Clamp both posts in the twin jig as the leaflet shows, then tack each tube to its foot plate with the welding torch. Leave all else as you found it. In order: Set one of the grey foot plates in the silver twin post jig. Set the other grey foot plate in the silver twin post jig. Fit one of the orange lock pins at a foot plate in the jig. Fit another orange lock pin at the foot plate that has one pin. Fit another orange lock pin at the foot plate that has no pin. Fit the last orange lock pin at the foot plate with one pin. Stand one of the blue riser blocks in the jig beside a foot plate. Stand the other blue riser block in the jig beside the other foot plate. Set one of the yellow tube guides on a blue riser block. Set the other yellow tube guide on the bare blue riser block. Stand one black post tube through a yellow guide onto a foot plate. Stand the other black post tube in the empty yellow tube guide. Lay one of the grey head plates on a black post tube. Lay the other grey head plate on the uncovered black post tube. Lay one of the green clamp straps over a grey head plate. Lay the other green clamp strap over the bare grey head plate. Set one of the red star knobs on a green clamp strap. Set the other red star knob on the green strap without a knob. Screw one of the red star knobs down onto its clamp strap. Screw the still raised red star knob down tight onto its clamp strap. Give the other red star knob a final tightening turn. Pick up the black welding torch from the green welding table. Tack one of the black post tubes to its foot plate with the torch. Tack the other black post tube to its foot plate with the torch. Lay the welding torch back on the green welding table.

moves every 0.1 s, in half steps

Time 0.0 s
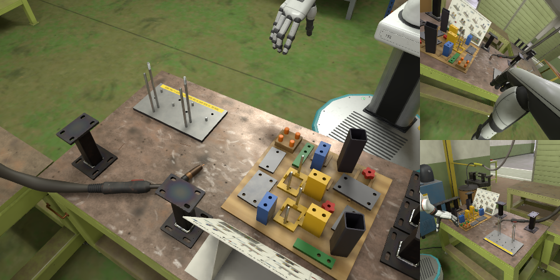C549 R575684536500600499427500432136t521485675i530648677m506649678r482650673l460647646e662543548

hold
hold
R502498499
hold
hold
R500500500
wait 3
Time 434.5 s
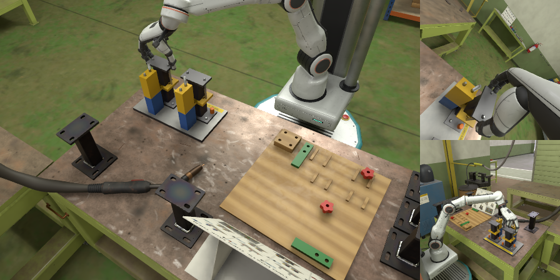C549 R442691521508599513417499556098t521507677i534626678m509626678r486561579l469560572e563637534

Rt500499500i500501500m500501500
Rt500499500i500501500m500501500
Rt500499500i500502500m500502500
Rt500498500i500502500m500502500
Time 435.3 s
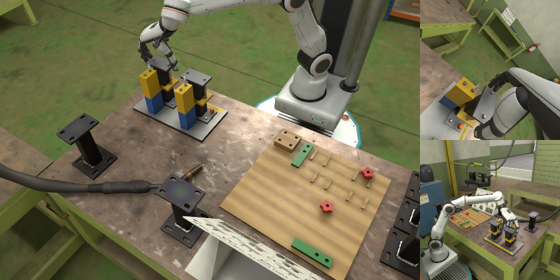C549 R442691521508599514417499556117t521497676i534636678m509635678r486559584l469558576e563637534

Rr500500506l500500505
Rr500500505l500500504
Rr500500503l500500502
Rl501500502
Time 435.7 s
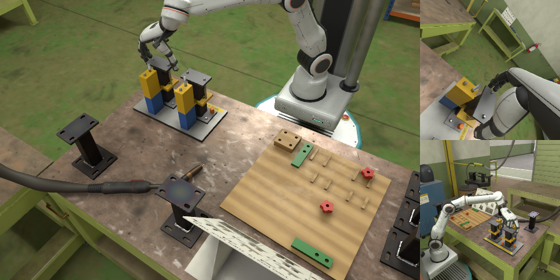C549 R442691521508599514417499556116t521497676i534635678m509635678r486558591l469557581e563637534

Rr500499502l501500502
Rr500499502l501499502
hold
hold
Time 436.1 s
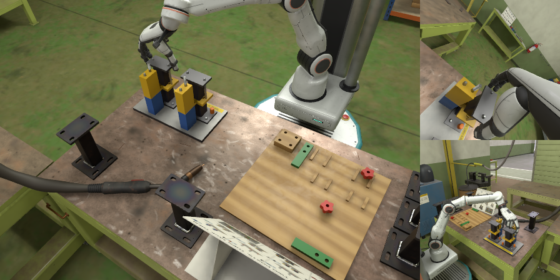C549 R442691521508599514417499556116t521497676i534635678m509635678r486557593l470556584e563637534

Rl500499501
hold
hold
Rl501500500
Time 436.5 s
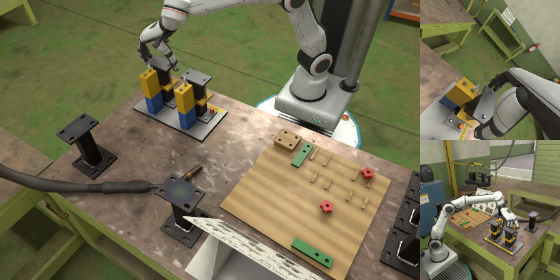C549 R442691521508599514417499556116t521497676i534635678m509635678r486557594l469555585e563637534

hold
hold
hold
hold
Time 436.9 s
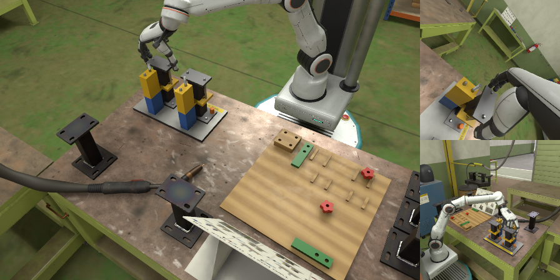C549 R442691521508599514417499556116t521497676i534635678m509635678r486557594l470555585e563637534

hold
hold
hold
hold
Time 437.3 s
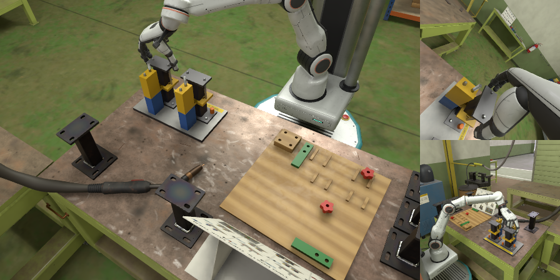C549 R442691521508599514417499556116t521497676i534635678m509635678r486557594l470555585e563637534

hold
hold
hold
hold
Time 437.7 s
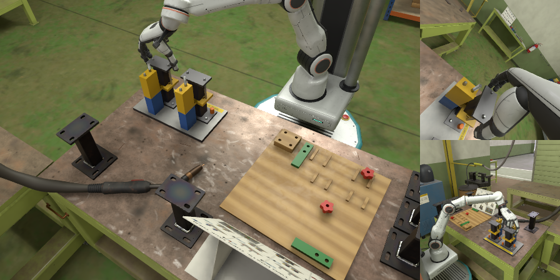C549 R442691521508599514417499556116t521497676i534635678m509635678r486557594l470555585e563637534

hold
hold
hold
hold
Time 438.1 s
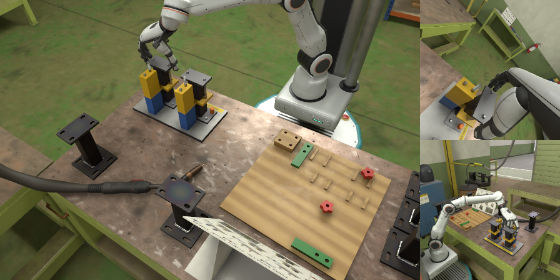C549 R442691521508599514417499556116t521497676i534635678m509635678r486557594l470555585e563637534

hold
hold
hold
hold
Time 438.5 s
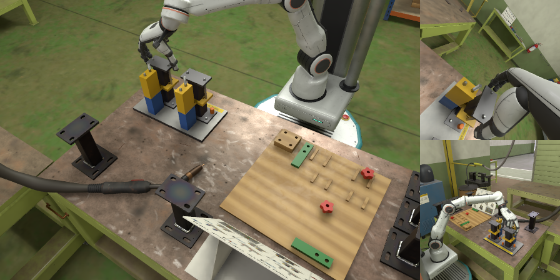C549 R442691521508599514417499556116t521497676i534635678m509635678r486557594l470555585e563637534

hold
hold
hold
hold
